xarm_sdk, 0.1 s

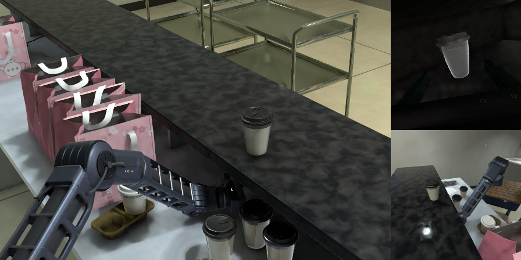R 560 861 885, 93 36 -2, 36 -93 0, 110. Camera 698 -558 1884, -21 85 -48, 98 21 -5
arm.set_servo_cartesian([560.2, 861.1, 884.7, -176.5, -88.9, 17.7])
arm.set_gripper_position(848)

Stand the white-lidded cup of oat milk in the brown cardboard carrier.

arm.set_servo_cartesian([576.4, 866.5, 885.5, -179.4, -88.7, 19.3])
